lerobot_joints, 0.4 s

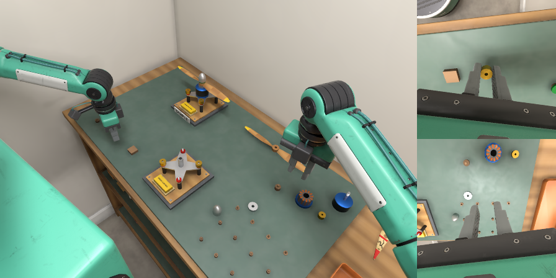R joints 83 48 -74 107 89 -102 59, 563 -237 216, -1 0 -100, -2 -100 0, 25. L joints 84 70 -103 123 78 -75 28, 449 341 51, 0 0 -100, 45 89 0, 18. Torso joints 678. Base. Camera 109 -305 769, 54 40 -74, 61 -79 1
{"right_j1.pos": 83.4, "right_j2.pos": 47.8, "right_j3.pos": -74.1, "right_j4.pos": 106.6, "right_j5.pos": 88.9, "right_j6.pos": -102.0, "right_j7.pos": 59.4, "right_grip.pos": 22, "left_j1.pos": 84.5, "left_j2.pos": 70.3, "left_j3.pos": -103.5, "left_j4.pos": 123.0, "left_j5.pos": 77.9, "left_j6.pos": -75.4, "left_j7.pos": 28.0, "left_grip.pos": 17, "t1.pos": 677.6, "forward.pos": 0.0, "left.pos": 0.0, "turn_left.pos": 0.0}

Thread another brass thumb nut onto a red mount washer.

{"right_j1.pos": 83.3, "right_j2.pos": 47.9, "right_j3.pos": -74.2, "right_j4.pos": 106.7, "right_j5.pos": 88.8, "right_j6.pos": -101.9, "right_j7.pos": 59.4, "right_grip.pos": 22, "left_j1.pos": 85.8, "left_j2.pos": 58.3, "left_j3.pos": -99.3, "left_j4.pos": 121.9, "left_j5.pos": 81.1, "left_j6.pos": -80.2, "left_j7.pos": 78.2, "left_grip.pos": 0, "t1.pos": 678.9, "forward.pos": 0.0, "left.pos": -0.1, "turn_left.pos": 0.0}
